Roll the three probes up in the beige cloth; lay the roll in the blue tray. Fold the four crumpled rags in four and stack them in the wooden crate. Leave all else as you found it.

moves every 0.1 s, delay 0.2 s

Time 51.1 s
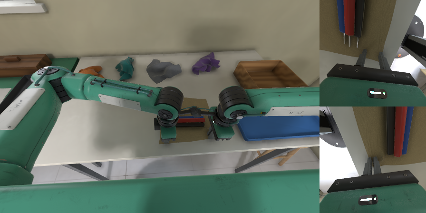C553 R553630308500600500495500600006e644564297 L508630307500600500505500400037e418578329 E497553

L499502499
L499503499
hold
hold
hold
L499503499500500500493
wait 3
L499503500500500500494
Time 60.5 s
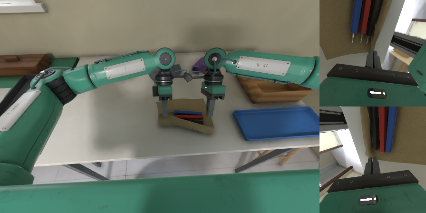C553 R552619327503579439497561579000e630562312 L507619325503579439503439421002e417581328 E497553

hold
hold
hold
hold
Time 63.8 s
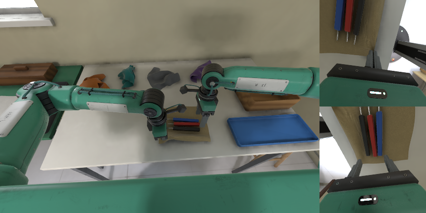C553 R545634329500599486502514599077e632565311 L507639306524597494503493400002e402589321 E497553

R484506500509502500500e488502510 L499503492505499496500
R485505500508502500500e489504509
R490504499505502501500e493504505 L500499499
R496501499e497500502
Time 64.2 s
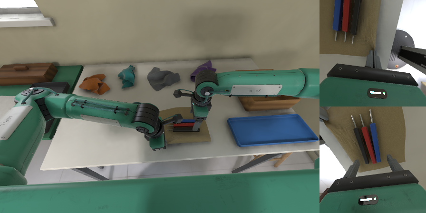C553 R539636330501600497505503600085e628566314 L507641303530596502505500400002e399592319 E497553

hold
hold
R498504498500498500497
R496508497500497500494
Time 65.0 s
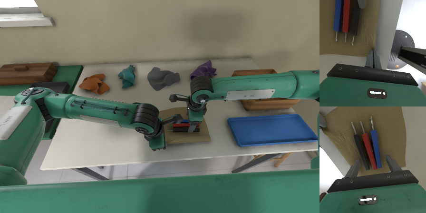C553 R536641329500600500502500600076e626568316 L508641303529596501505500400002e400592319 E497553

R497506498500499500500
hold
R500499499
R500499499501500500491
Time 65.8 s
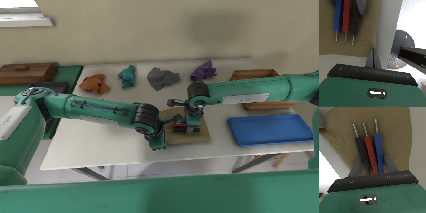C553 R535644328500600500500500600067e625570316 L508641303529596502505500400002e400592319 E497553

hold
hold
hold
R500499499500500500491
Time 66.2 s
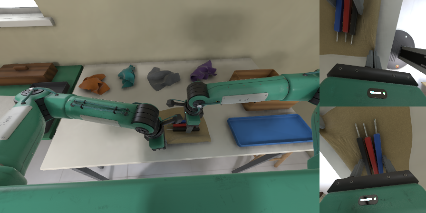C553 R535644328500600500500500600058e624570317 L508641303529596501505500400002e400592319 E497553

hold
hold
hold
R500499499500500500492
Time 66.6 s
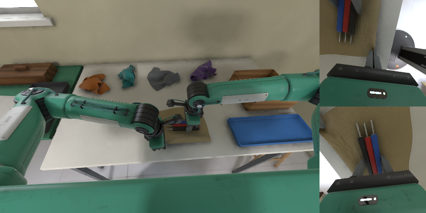C553 R535644328500600500500500600049e624570317 L508641303529596501505500400002e400592319 E497553

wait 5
R499499499500500500504
hold
hold
hold
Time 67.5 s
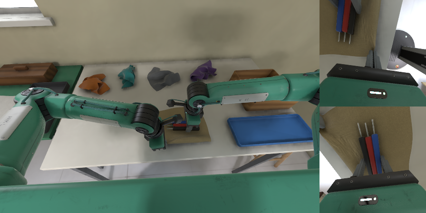C553 R535644328500600500500500600047e624570317 L508641303529596501505500400002e400592319 E497553

hold
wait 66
R499496498500498500500
R499494496500496500500
R499495494500494500500
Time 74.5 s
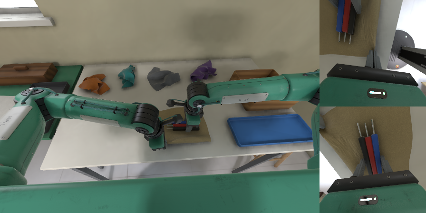C553 R535644328500600500499500600047e624570317 L508641303529596501505500400002e400592319 E497553

R499498493500494500500
R499499493500494500500
R499499493500494500500
R499501495
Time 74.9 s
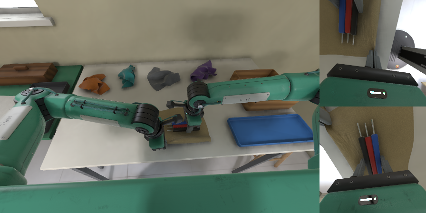C553 R534643326500600500492500600047e624569317 L508641303529596501505500400002e400592319 E497553

R499504497500499500510
R499503499500500500504
R500501499500500500505
R500499499
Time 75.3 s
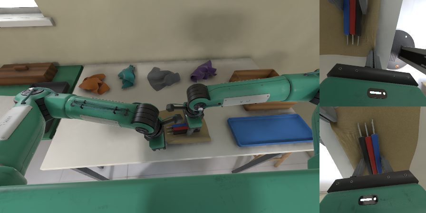C553 R534644324500600500487500599057e624570317 L508641303529596501505500400002e400592319 E497553

hold
hold
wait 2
R504487497
R509476493501500500491
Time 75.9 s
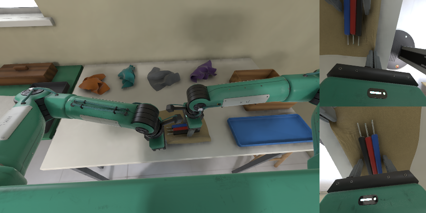C553 R534644324500600500487501599062e624570317 L508641303529596501505500400002e400592319 E497553

R513477488
R517486484500501500489
R520494481
R521498479500502500491e519496481
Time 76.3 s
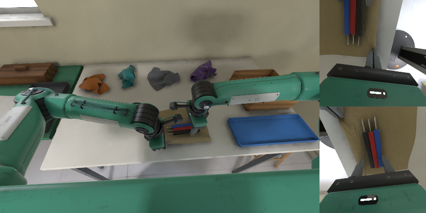C553 R538636321500600500488500599045e630566312 L508641303529596501505500400002e400592319 E497553

R521501480
R519504482
R516509485499501499500
R513511488
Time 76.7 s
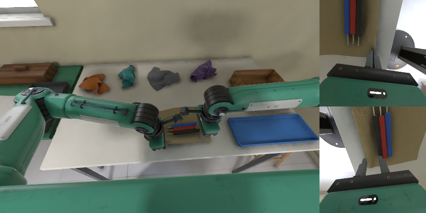C553 R548636312500600501490499599036e639565303 L507641303529596501505500400002e400592319 E497553

R507507493
hold
R499500499
hold
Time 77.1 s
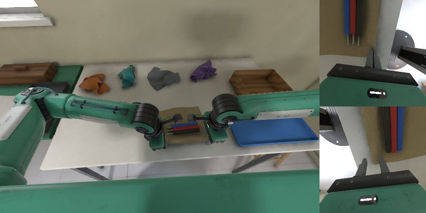C553 R552639309500600500491500600036e642566300 L507641304529596501505500400002e399592319 E497553

hold
hold
R502507501500500500497
R504515502
R503515501
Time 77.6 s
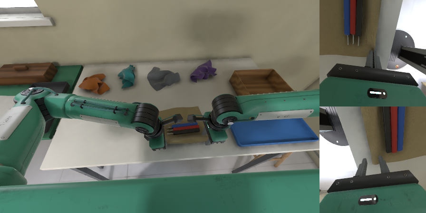C553 R553642310500600499491501600033e642567300 L508641304529596502505500400002e400592319 E497553

R500509500
R499504500
hold
R499501499500500500494
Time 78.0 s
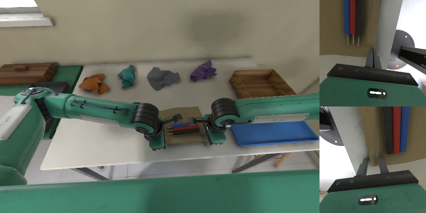C553 R553645310500600500490500600033e642569299 L508641304529596502505500400002e400592319 E497553

hold
hold
hold
R500501499500500500493
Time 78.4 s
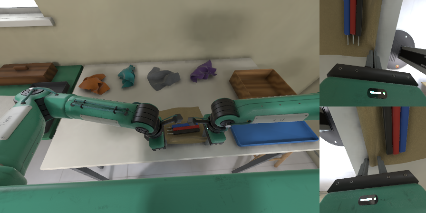C553 R553645310501600500491500600027e642569299 L507641304529596501505500400002e400592319 E497553

hold
hold
hold
R499501498500500500492
hold
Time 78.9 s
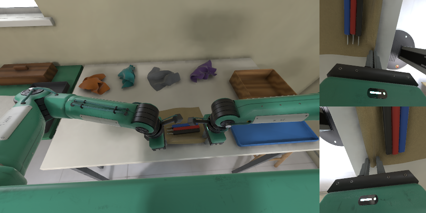C553 R553645310500600500490500600020e642569299 L507641304529596502505500400002e400592319 E497553

hold
hold
R500501499499500500494
R500501499499500500494
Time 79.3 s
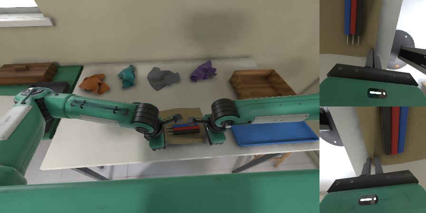C553 R553645310500600501491499600012e642569299 L507641304529596501505500400002e400592319 E497553

R500501499500500500495
hold
hold
hold
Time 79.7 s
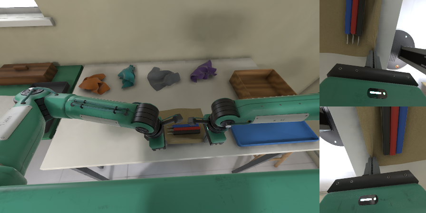C553 R553645310500600500490500600002e642569299 L508641304529596502505500400002e400592319 E497553

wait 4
R500498500494500499500 L500498501494500504500e505493505
R500494502488499499500 L500496502488500507500
R499491505485499499500 L500494503485499508500
R499490504486499498500 L500494502485499508500
R499489503486499498500 L500494503485499509500
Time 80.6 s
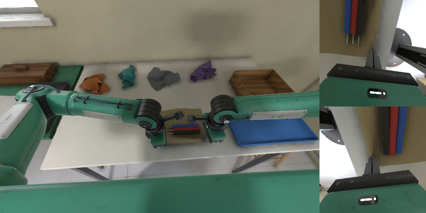C553 R553644311501599489490511599002e641568301 L508640304523597491505489401002e403589321 E497553

R499488503486499498500e490494512 L500494503485500509500
R499489504486499498500e489494513 L500493502485500508500
R499490503487499498500 L500493502486499508500
R499493502492499499500 L499496501491499505500
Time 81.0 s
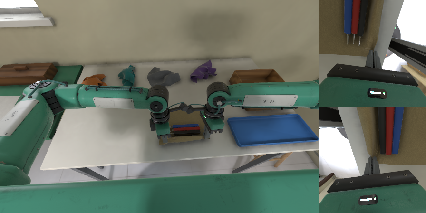C553 R553640313504595469489531594002e637566306 L508638306510595469509468405002e409588324 E497553

hold
hold
hold
hold
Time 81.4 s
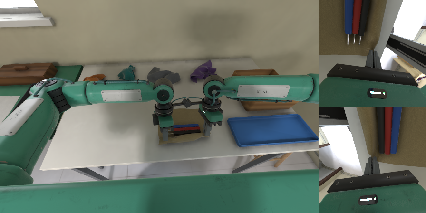C553 R553637314505591460488541591002e635565307 L508636306505591459512459410002e412588324 E497553

hold
hold
R500495500496500499500 L499497502496500499500
R499492502492500499500 L499494504493500499500
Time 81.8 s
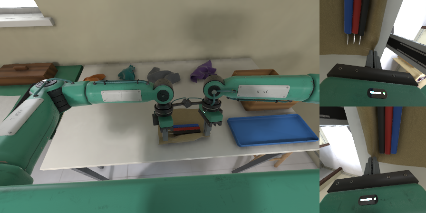C553 R553638314505591460488540591002e635565307 L508636306505591460512459409002e412588325 E497553

R499490504491500499500 L499493506491500499500
R499491503492500499500 L499493505492500499500
R499494501495500499500 L499495503495500499500
hold
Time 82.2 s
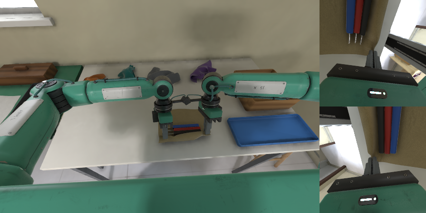C553 R553634315506586450489551585002e633565309 L508634309506586449511449415002e412589324 E497553

hold
hold
R499500501493500499500 L499501501493500499500
R499502503485500498500 L499503504486500498500
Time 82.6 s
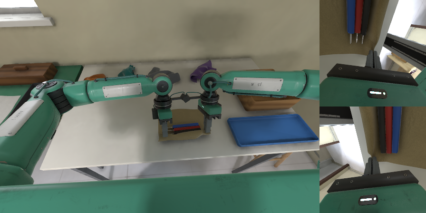C553 R553634315506585448489552585002e633565310 L508634309506585448511448415002e411589324 E497553

R499505505483500497500 L499505505483500497500
R499506504485500498500 L499506504485500497500e505513496
R499508502492500499500 L499508502e504508498
R499510501500500500500 L499510501500500500500e502504499
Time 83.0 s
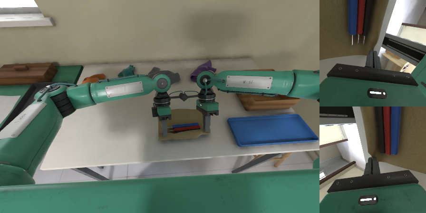C553 R553635317508574433491568573002e627569314 L508635311509574433509432427002e413595322 E497553

R499510499509500501500 L500511499509500502500e500497501
R500510497516500502500 L500510498515500502500
R500509494519500502500 L499508496519500502500
R500508493519500502500 L499507494519500503500
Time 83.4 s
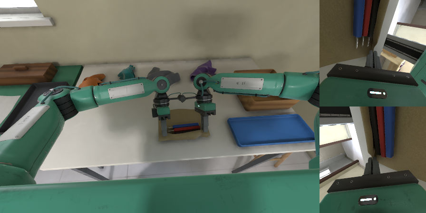C553 R553640317508576435490565575002e628570313 L508640311508576436510435425002e413594322 E497553

R499506492519500503500 L499506492519500503500
R500504491519500503500 L500505491519500503500
R500502490519500502500e514494487 L500502490519500502500
R500501490519500502500e513495487 L500501490519501502500
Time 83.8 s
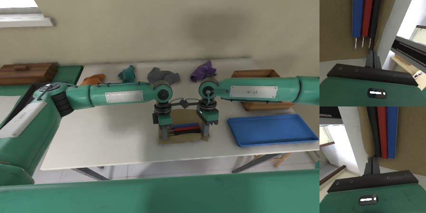C553 R553644314505592462488538592002e635569307 L508644309504593462512462408002e412590324 E497553

R499500492518500503500e512496487 L499500492518500502500
R499499493516501503528e509500488 L500499494516500502529
R499498496515501502500e508501490 L500499496515500502500
R499498498513500502500 L500499498513500502500
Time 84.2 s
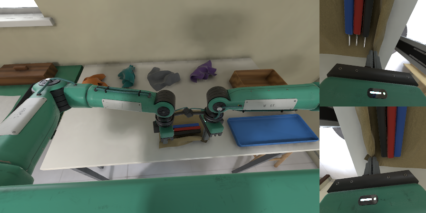C553 R553644312502599485487515598006e640567302 L508644306502599485512485402002e414586326 E497553

R499498499508500501500 L499499500508500502500
hold
L499499499
L499499499
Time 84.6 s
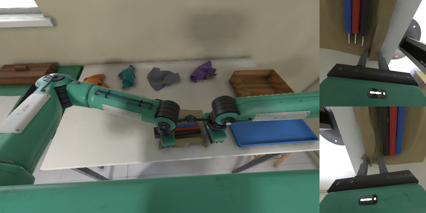C553 R553644311500600500488500599030e642567299 L508644306500600500512500401031e417584328 E497553

hold
hold
R500488503 L498488503
R500477508 L497476508
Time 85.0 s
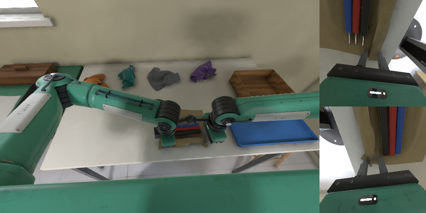C553 R553644311500600500488500599030e642567299 L508644306500600500512500401031e417584327 E497553

R500475516 L496475518
R499481524 L496481527
R498489535 L496488538500501500500e491485501
R497495542500501500503e490493513 L496494545
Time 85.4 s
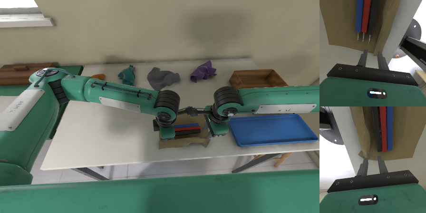C553 R553634320500600500488500599030e642563300 L507634315500600500512500401031e415578328 E497553

R497500543500502500500 L497500546500502499500
R497503540501502500500 L497504542
R498507533 L497507535501501500500
R498510526 L497510527
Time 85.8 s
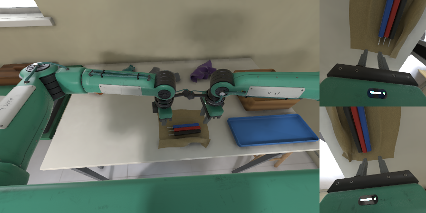C553 R552634335500600500490500599033e638561304 L506634332500600499510499401031e413574328 E497553

R498512520 L498512520
R498512515 L498512515
R498508508 L499508508
hold
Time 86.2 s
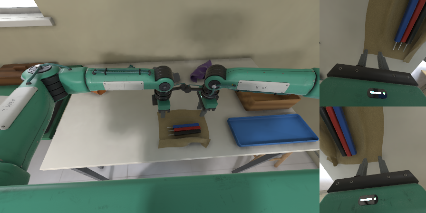C553 R552640345500600500490500600033e634564308 L505639342499600500510500400031e413576328 E497553

hold
hold
R500506500 L499506498500500500503
R500513500 L499513497
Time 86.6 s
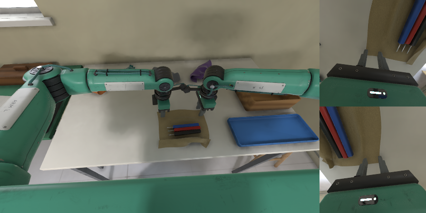C553 R552640346500600500490500600033e634564308 L505640342500600500510500400031e413577328 E497553

R499514499 L499514497
R499510499 L499510499
L500505499
R499503498
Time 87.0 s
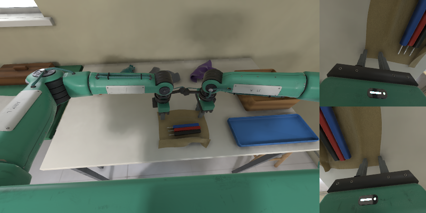C553 R552645346500600500490500600033e634567309 L505646342500600500510500400034e414580327 E497553

hold
R499503499499500500493 L499502499500500500491
hold
hold
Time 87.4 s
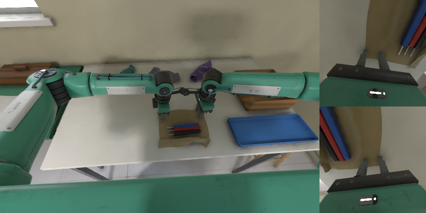C553 R552645346500600500490500600026e633567309 L505646342499600500510500400032e414580328 E497553

hold
R500503498500500500493 L499502499500500499495
hold
L499502499500500500500
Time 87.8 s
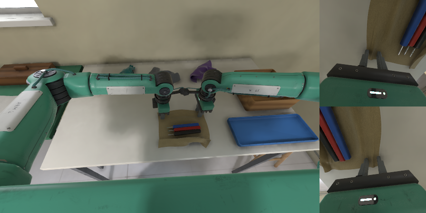C553 R552645346500600500490500600019e633567309 L505645342500600500510500400020e413580328 E497553

R500503498500500500493 L500502500500500500492
hold
R500503499500500500494 L499502499500500500494
R500503499499500500494 L499501499500500500494
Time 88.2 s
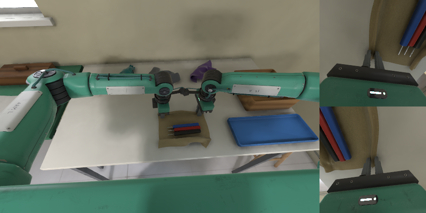C553 R552645346500600501490499600012e634567309 L506645342500600500509500400012e414580328 E497553

R500502499
L499501499500500500495
hold
hold
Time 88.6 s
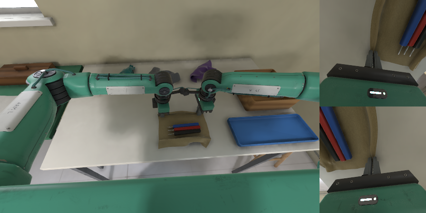C553 R552645346500600500490500600004e633567309 L505645342500600500509500400002e413580327 E497553

R500499502 L499498502
R500496505 L499495505e502493502
R499496508500500500495 L499495508e503493502
R498497509 L499496510
R498498509 L499498511
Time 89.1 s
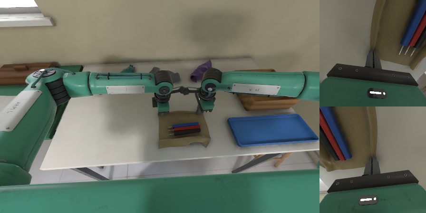C553 R552645347500600499490501600002e633566309 L505644343500600500509500400002e414578328 E497553

R499499509 L498499511
R499499509 L498499511
R499499509 L499499511
R499499510e494496506 L499499511
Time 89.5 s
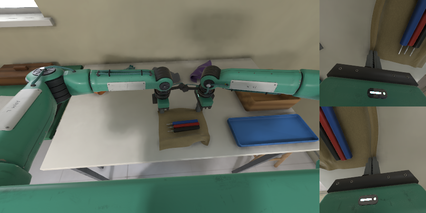C553 R552645352500600499490501600002e631566311 L505644349500600500509500400002e414578328 E497553

R499499509e495497505 L498499511
R498499509 L498499511
R499499509 L498499511
R499499509 L499499510
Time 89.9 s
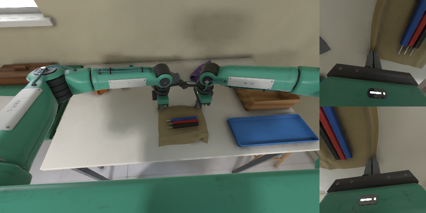C553 R551644356500600499490501600002e630566313 L505644353500600500509500400002e415578328 E497553

R499499509 L499499510
L499499506
R499499501
hold
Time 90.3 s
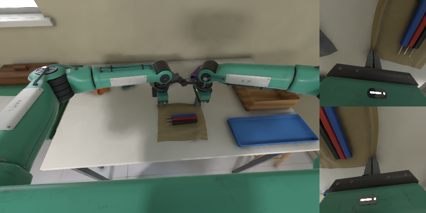C553 R551644360500600499490501600002e628566314 L505644358500600500509500400002e416577328 E497553

hold
hold
R500495497503500500500 L499495496503500500500
R500490494506500500500 L499490494506500500500
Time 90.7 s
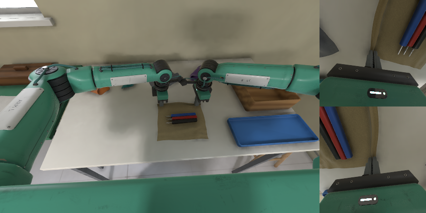C553 R551644360500600500490500600002e628566314 L505644358500600500509500400002e416577328 E497553

R501486491509500501500 L499487491509500501500
R500485490510500501500 L499486488510500502500
R500485489512500501500 L499486486511500502500
R500486487513500501500 L500486485513500501500
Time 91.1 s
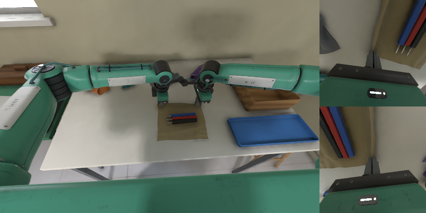C553 R552641358499600509490491599002e633564310 L505641355499600510509510401002e414574328 E497553

R501488483514500501500 L500488483514500501500
R501489481515500501500 L500489481514500502500
R501492481515501502500 L500492480514500502500e504492502
R500495481514500502500 L501496479515500502500e508494503
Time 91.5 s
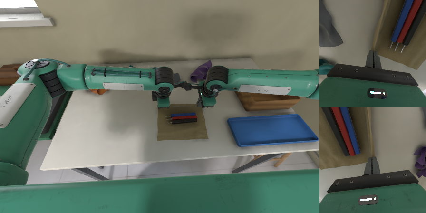C553 R552635352497596528490471595002e639563303 L505635349497596528509529405002e414571329 E497553

R500499481514500501500 L500500479515500502500e512498503
R501502481515500501500 L500503480515500502500
R500504482515500502500e505510490 L500505481514500502500
R500507483514500501500e503512493 L500507482513500502500
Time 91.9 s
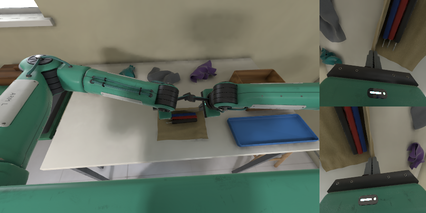C553 R552634343495586551492449586002e643567297 L505634340495586551508551414002e418569330 E497553

R500508487512500501500e503517492 L500508485512500502500
R500508490511500501500e503516493 L499508488511500501500
R500504494507500501500e501510495 L500506491509500501500
R499500497e500505498 L499505493507500501500
